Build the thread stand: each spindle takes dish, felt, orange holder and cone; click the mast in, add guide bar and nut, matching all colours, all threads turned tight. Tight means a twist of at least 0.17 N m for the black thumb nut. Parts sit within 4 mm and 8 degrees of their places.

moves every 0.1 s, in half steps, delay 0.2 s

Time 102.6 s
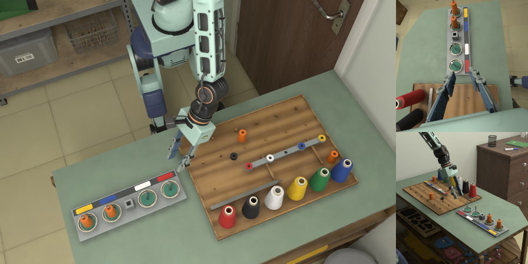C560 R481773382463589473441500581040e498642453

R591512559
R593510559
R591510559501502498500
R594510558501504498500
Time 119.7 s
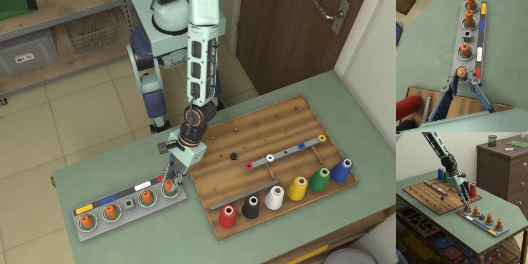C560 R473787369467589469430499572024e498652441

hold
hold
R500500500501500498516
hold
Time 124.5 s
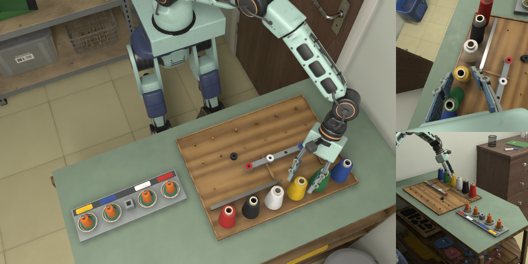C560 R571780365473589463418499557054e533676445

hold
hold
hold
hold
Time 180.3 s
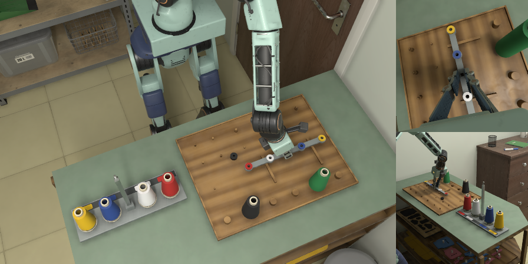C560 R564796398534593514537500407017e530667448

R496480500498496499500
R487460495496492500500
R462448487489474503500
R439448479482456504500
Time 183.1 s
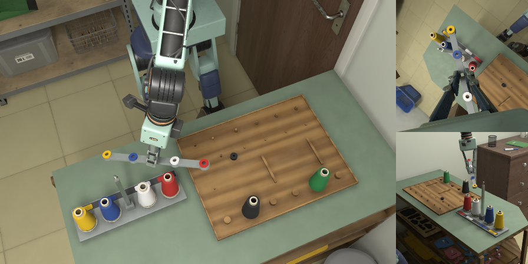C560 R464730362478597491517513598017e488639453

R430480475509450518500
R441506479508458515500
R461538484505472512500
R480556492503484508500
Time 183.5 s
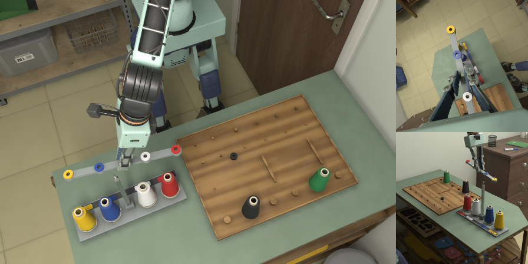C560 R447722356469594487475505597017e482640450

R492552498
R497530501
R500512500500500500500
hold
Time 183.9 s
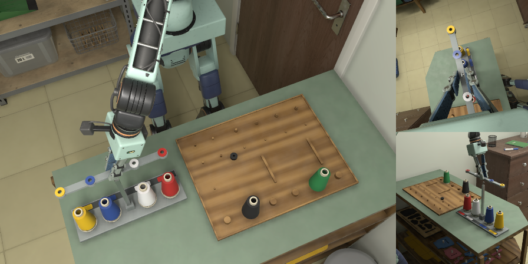C560 R441731354465593486460500592017e481643447

hold
hold
hold
R501508503
R501518503
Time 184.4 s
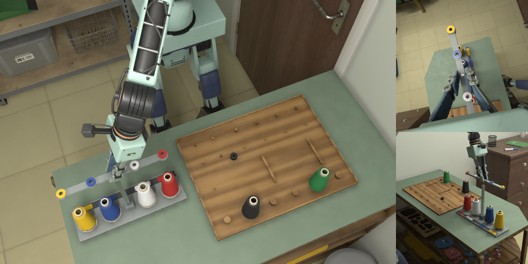C560 R441733354465593486460499592017e481643447

R502522501
R502522501
R502522501502500501500
R500520500
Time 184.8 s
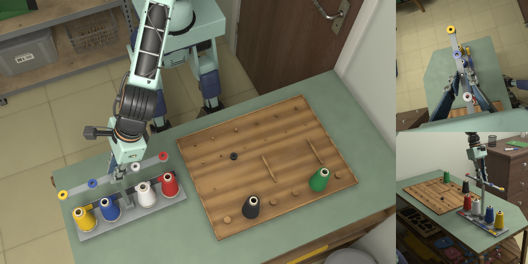C560 R441737354465593486461500592017e481643446

R500512500
hold
hold
R500502500500500500515
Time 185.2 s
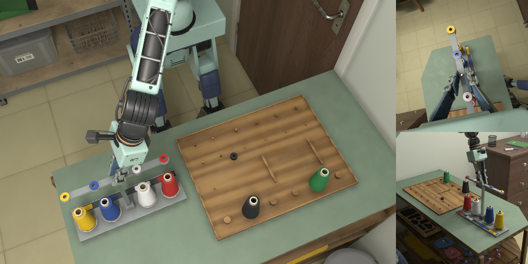C560 R441740354465593486460499592017e482645445

hold
hold
hold
R500496500
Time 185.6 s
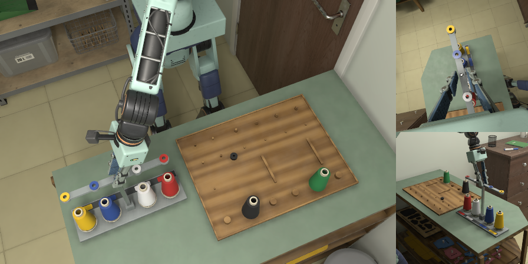C560 R441740354465593486460499592032e482645445

R504478502
R511460506
R537458519503496495500e511480526
R566468534506492492500
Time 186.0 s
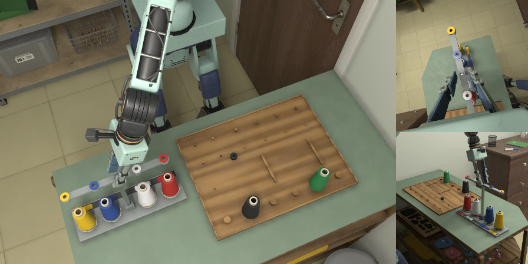C560 R442737354465593486460499592032e482644445

R585482544509490491500
R596492550509488491500
R598498551510488489500
R600500550508488488500
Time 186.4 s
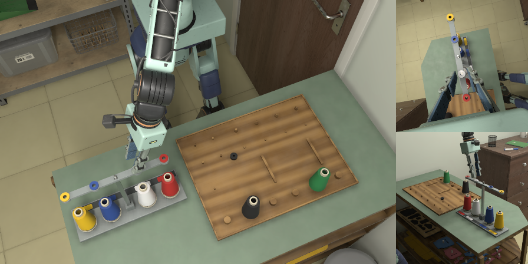C560 R456731362471595488455497589032e484639453

R598504551508488488500
R599506551509488487500
R596512550509488487500
R596522550508488488500
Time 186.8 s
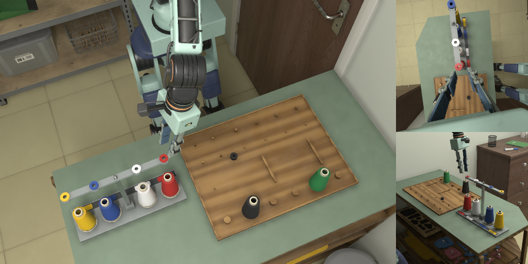C560 R475731371478597491447496585032e487634461

R594532549508488488500
R592542545508488488500
R583554540506490489500
R576566540506490489500
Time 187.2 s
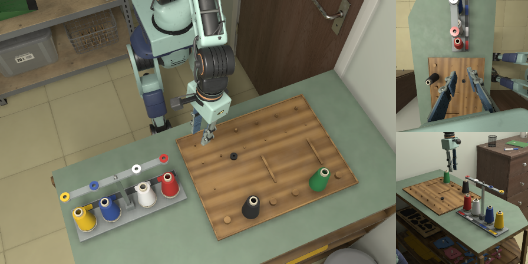C560 R499737384488599496439496579032e489633466

R568578535505490491500e526514484
R556586527504492493500e530520477
R544594523504494493500
R536600518501496494500
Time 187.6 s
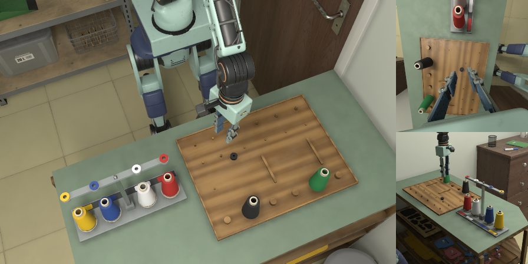C560 R513750391495600498433498574032e493634464

R525606513500498496500
R518604509502498496500
R511596506
R505582503
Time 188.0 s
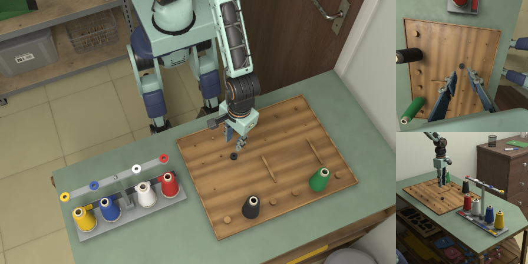C560 R522775395498600500431499572032e499641455

R502556501
R500532500
R500512500498500499500
hold
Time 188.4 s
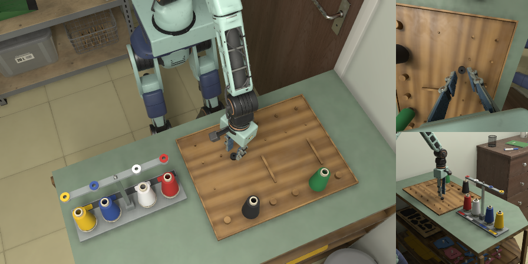C560 R523790396499600501430499572032e503650446

hold
hold
R498500499
hold
hold
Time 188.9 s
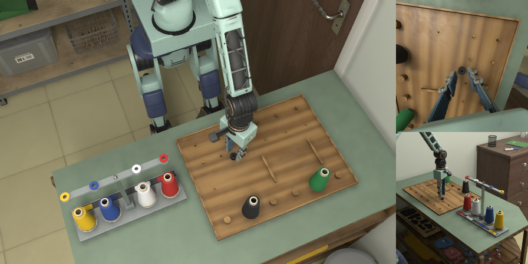C560 R523791396499600500430499572032e503650445

hold
R500514500500500500504
R500528500
R500530500
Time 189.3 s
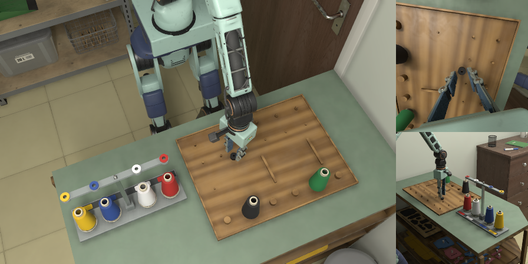C560 R523791396499600500430500572032e503650445

R500524500e512514490
R500512500
hold
hold
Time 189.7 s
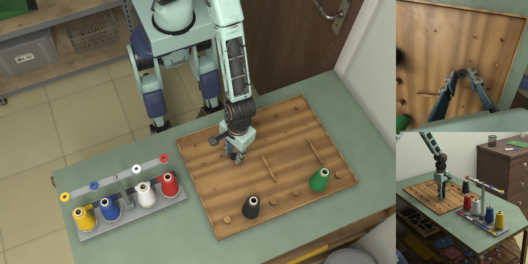C560 R522797396499600500430499572034e505654442

hold
hold
hold
R500500500500500500479
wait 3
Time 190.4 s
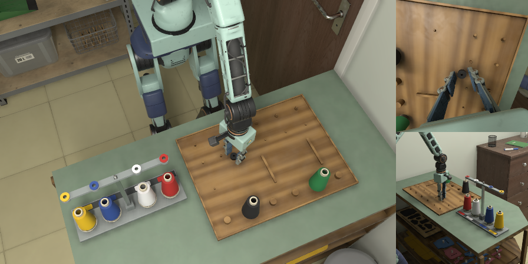C560 R523797396499600500430499572036e505654442

hold
hold
R500486500
R500462500
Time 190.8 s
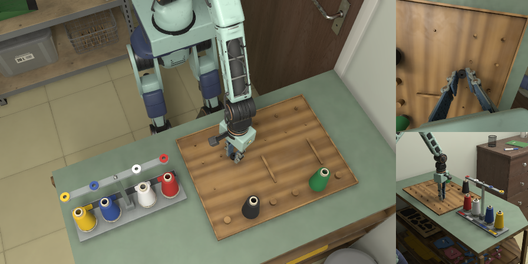C560 R523797396499600500430499572024e505654442

R498432499
R496408498
R491396495
R484394492502498501500
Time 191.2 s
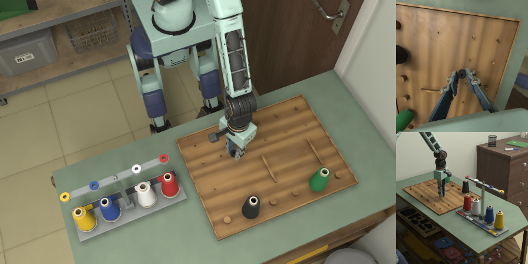C560 R522789396500600500430500572023e503649446

R477394488
R470398484500498500500
R461404480500496500500e472474537
R450408474502496501500
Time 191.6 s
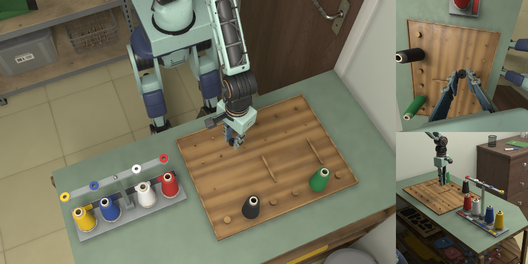C560 R519766394499600500430500571023e496639457

R441416470502496501500
R429426463500494500500
R420440459500494500500
R415452456502494501500
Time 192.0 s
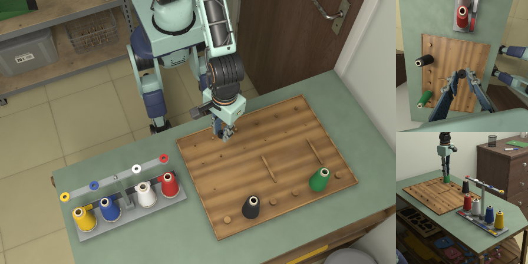C560 R509746389500600500428500569023e489634464

R411466454502492501500
R406476451500492500500
R404484450497492501500
R404490450499492502500
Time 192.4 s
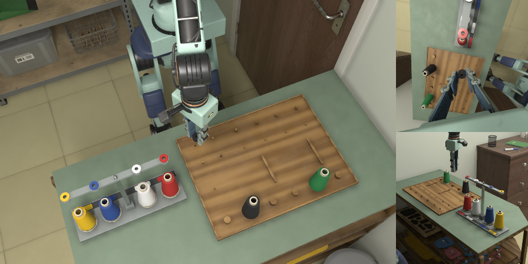C560 R491735379500600501424499565023e483634461

R404494450499492502500
R402494449499492502500
R402494449499492502500
R404494450498492499500
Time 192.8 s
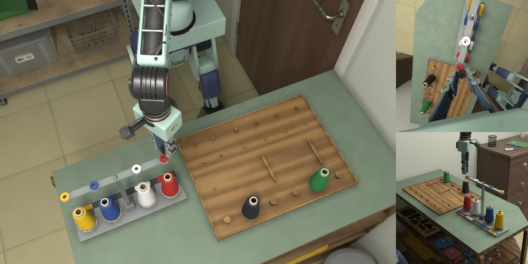C560 R470732369500600501420499560023e477638453

R409496453498494499500e466538453
R417498457499494502500
R441504467
R468510483499498502500
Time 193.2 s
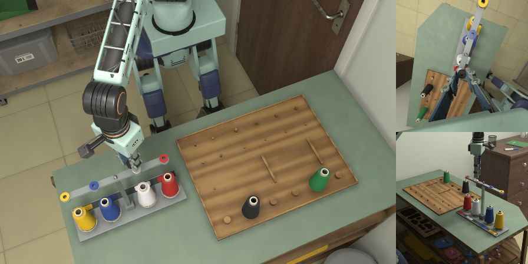C560 R449731358501600501417500556023e468646442

R488510494
hold
hold
R500500500
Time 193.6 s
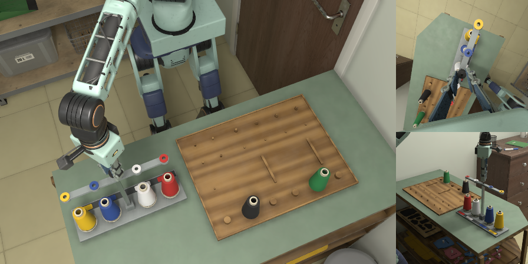C560 R440732354500600501416499554023e464652437

hold
hold
R500506500
R500512500
R500514500
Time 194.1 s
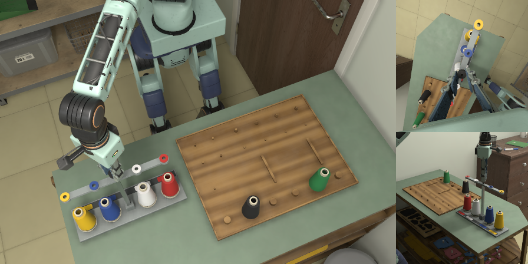C560 R440733353499600500416499554023e464652437

R500514500
R500514500
R500512500
R500508500
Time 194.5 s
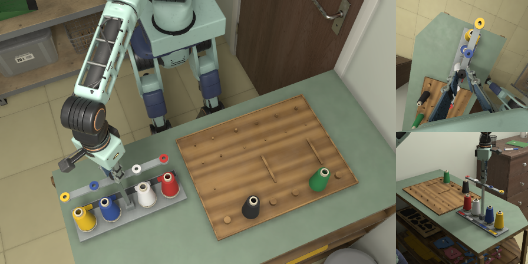C560 R440736354499600501416499554023e464652437

hold
hold
hold
R500506500500546500500
R500506500500592500500
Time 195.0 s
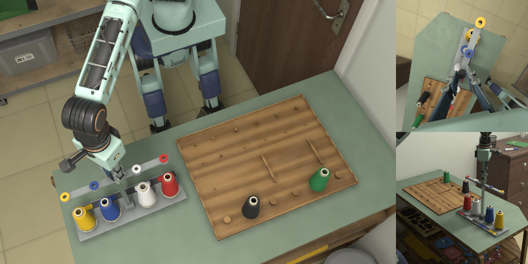C560 R440736354499600500416499554023e464652437

R500506500501610498500
R500506500501614498500
R500506500500616500500e527506491
R500506500500614500500
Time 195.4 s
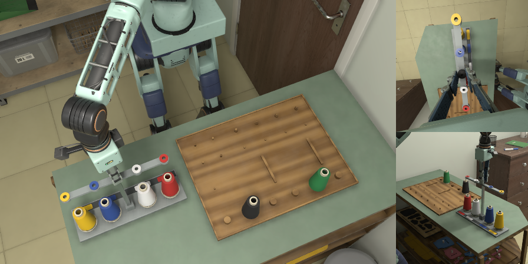C560 R440736354499600500455499589023e467653436

R500506500500614500500
R500506500500614500500
R500506500500614500500
R500506500500616500500
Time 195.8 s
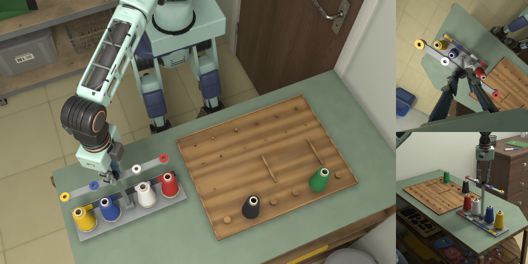C560 R440736354500600500538500593023e471654435

R500506500501614498500e524514488
R500506500501614498500
R501504498502614501500
R500504500502614501500
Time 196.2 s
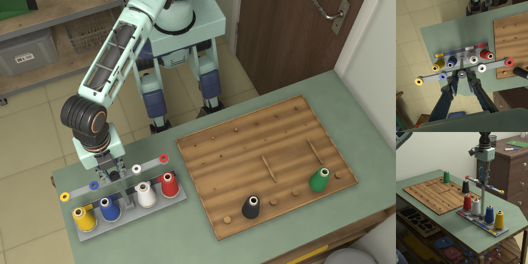C560 R440736354500600500594500533023e476655433

R500504500500614500500
R500504500500616500500
R501504498500614500500e522518489
R501504498501612498500
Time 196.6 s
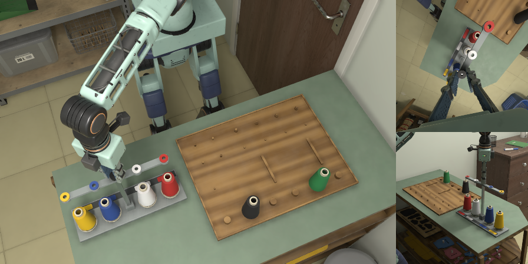C560 R440736354500600501592500461023e480658431

R500504500500614500500
R500504500500614500500
R500504500500614500500e520520488
R498504499500616500500
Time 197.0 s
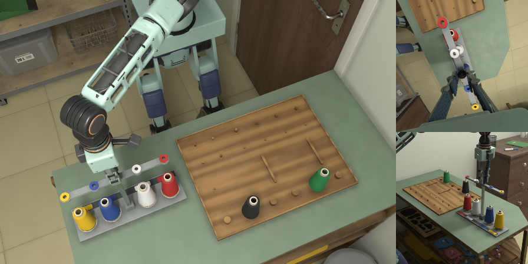C560 R440736354500600501522501402023e484661430

R500504500500616500500
R498504499500616500500
R498504499500614500500
R500504500500614500500e515522488
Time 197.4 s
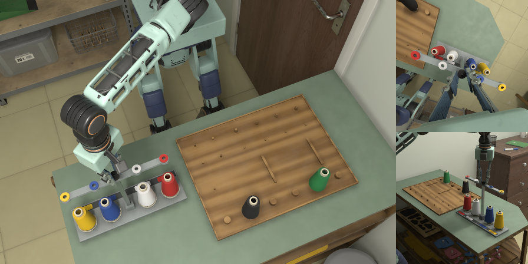C560 R440736354500600500441500419023e487665428

R500504500500614500500
R500504500500606500500
R500502500500568500500
R500502500501524498500
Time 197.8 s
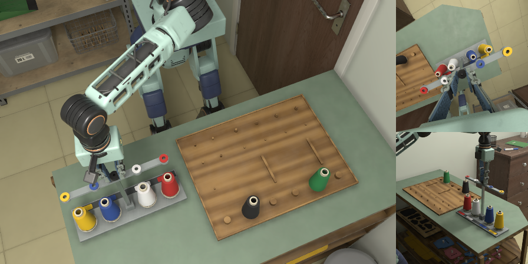C560 R440736354500600500400500490023e490668426

R498502499501506498500
hold
hold
R500502500500500500510
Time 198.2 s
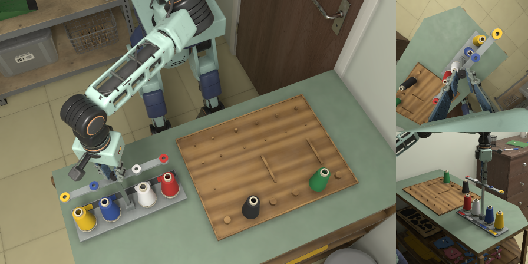C560 R440736354500600500402500520023e491669425

R500502500500500500508
hold
hold
R500500500500492500500
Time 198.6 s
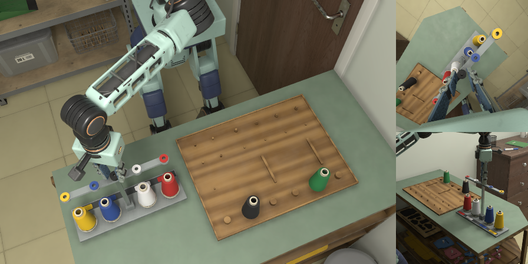C560 R440737354500600500402500521032e491670425

R500500500500454500500
R500500500500414500500e495490504
R500500500500396500500
R502500501500392500500
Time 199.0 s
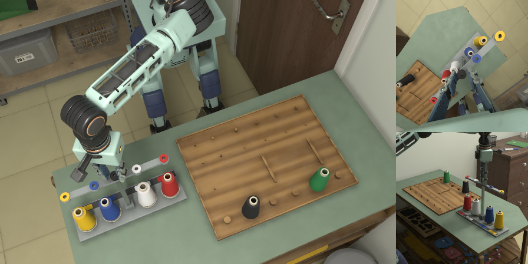C560 R440737354500600500400500506031e490669426

R500500500500392500500
R500498500500392500500e487486507
R500500500500392500500
R500500500500392500500
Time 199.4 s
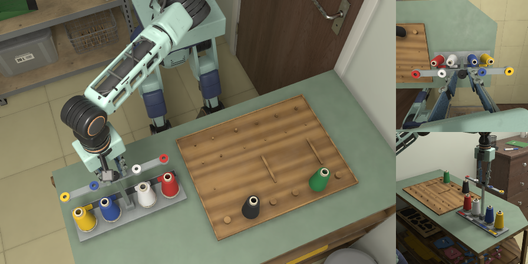C560 R440737354500600501426500433031e488665427

R500500500498390499500
R500500500498390499500e487486507
R500500500500392500500
R500500500500392500500
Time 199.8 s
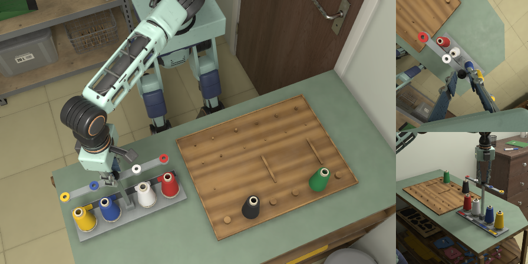C560 R440737354500600501488501401031e484662429

R500498500500392500500
R499498502499392502500
R500500500500392500500
R500500500500392500500e484492505
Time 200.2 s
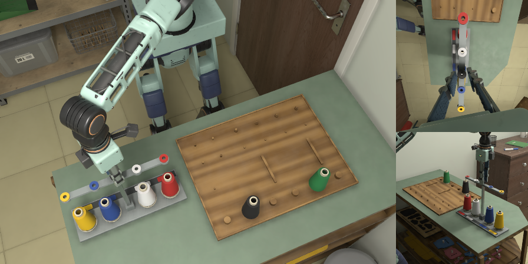C560 R440737354500600501571500430031e481659431

R498500499500392500500
R500500500500390500500
R500500500500390500500
R500500500500390500500
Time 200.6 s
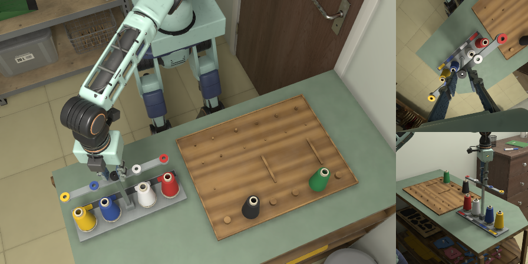C560 R440737354500600501600500504032e477657432

R502500501500392500500
R500500500500392500500e487492507
R500500500500390500500
R500500500500390500500
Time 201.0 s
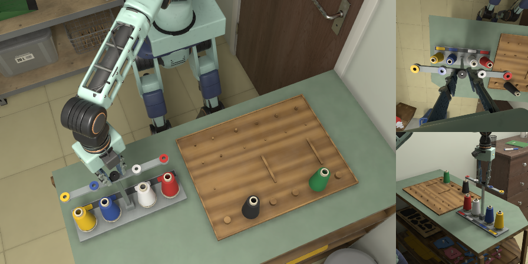C560 R440737354500600501566500575032e473654434

R500500500498392499500
R500500500498392499500
R500500500500392500500
R500498500500398500500
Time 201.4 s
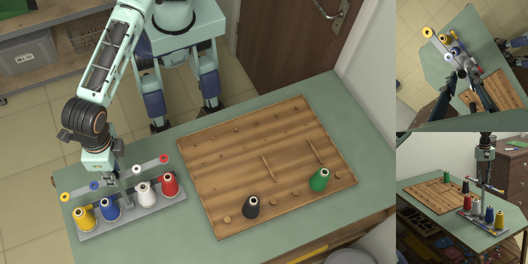C560 R440737354500600501490499599031e469653435

R500498500500436500500
R500500500500476500500e504502500
hold
hold
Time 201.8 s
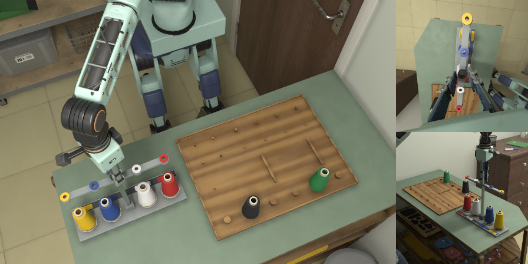C560 R440737353500600500431500573032e465652437

R500498500500502500485
hold
hold
hold
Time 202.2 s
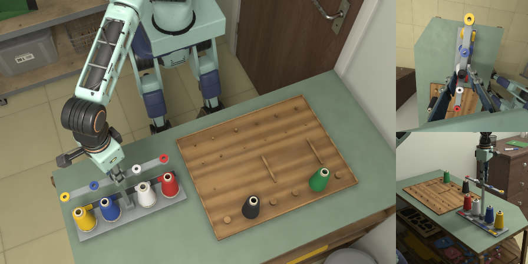C560 R440737354500600501428499570031e466652436

R502502501500508500500
R502502501500546500500
R500502500500586500504
R500502500500606500500
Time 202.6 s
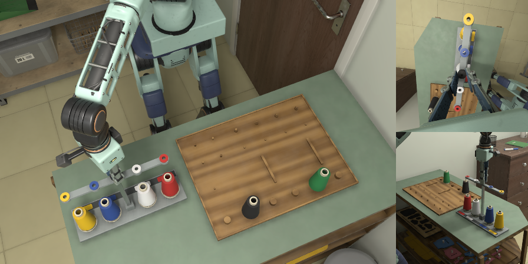C560 R440737354500600501430499572024e466652436

R500502500500608500500
R500502500500610500500
R500502500500610500500
R500502500500610500500e524508492
